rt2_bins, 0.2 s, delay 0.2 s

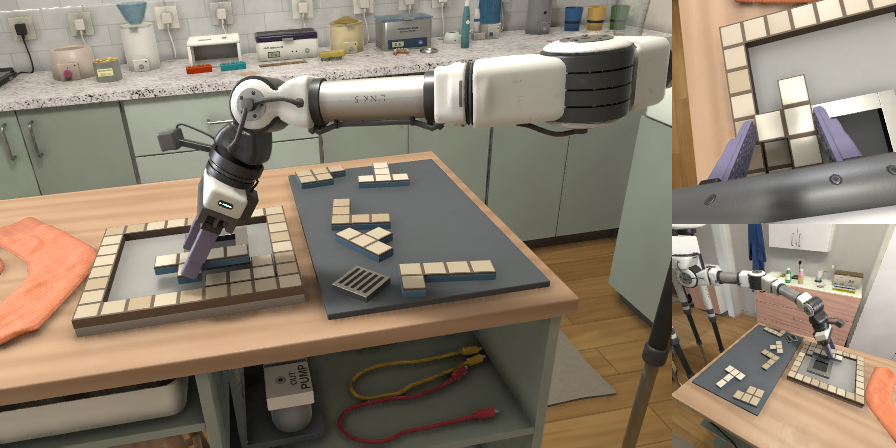R 1034 -5 59, 52 0 -85, 1 -100 1, 61. Base. Camera 947 675 426, -14 -88 -45, -98 18 -5

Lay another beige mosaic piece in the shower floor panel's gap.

0 128 128 123 128 128 128 136 128 128 128
